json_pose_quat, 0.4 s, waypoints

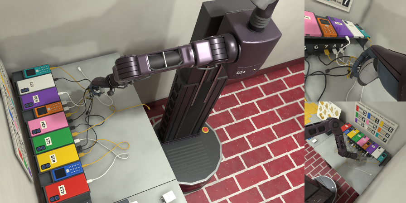R -120 -562 120, 11 -25 -96, -74 -67 8, 0, tips 15 36 91, 15 46 93, 6 38 53, -8 36 47, -18 35 42. Base. Camera 716 -735 1450, -46 27 -84, 32 94 12
{"arm": {"position": [-0.120, -0.562, 0.120], "rotation": [0.091, 0.908, -0.396, 0.102], "gripper": 0.000, "thumb": [0.015, 0.036, 0.091], "index": [0.015, 0.046, 0.093], "middle": [0.006, 0.038, 0.053], "ring": [-0.008, 0.036, 0.047], "little": [-0.018, 0.035, 0.042]}, "base": [0.000, 0.000, 0.000]}

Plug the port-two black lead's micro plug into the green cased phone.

{"arm": {"position": [-0.098, -0.542, 0.120], "rotation": [0.089, 0.912, -0.387, 0.103], "thumb": [0.016, 0.042, 0.088], "index": [0.017, 0.038, 0.088], "ring": [-0.009, 0.036, 0.046], "little": [-0.018, 0.034, 0.043]}}
